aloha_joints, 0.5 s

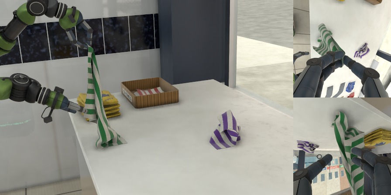R joints -22 -25 106 -61 -38 -40, 467 -111 192, 72 42 -55, -50 86 0, 40, tips 0 -30 145, 12 28 146, -12 28 146. L joints -36 6 123 -35 -72 -149, 541 2 412, 44 -2 -90, 90 4 44, 0, tips 0 7 146, 12 -4 145, -12 -5 148. Torso joints 841. Base. Camera 287 -1438 644, 31 90 -30, 94 -34 -5
[-0.628, 0.108, 2.148, -0.608, -1.249, -2.595, 0.00, 0.000, 0.007, 0.146, 0.012, -0.004, 0.145, -0.012, -0.005, 0.148, -0.385, -0.444, 1.852, -1.069, -0.670, -0.704, 0.32, 0.000, -0.030, 0.145, 0.012, 0.028, 0.146, -0.012, 0.028, 0.146, 0.841, 0.000, 0.000, 0.000]

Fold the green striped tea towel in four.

[-0.628, 0.107, 2.150, -0.609, -1.249, -2.595, 0.00, 0.000, -0.006, 0.139, 0.012, 0.002, 0.142, -0.012, 0.007, 0.142, -0.705, -0.342, 1.740, -1.201, -1.198, -0.334, 0.32, 0.000, -0.030, 0.145, 0.012, 0.028, 0.146, -0.012, 0.028, 0.146, 0.841, 0.000, 0.000, 0.000]
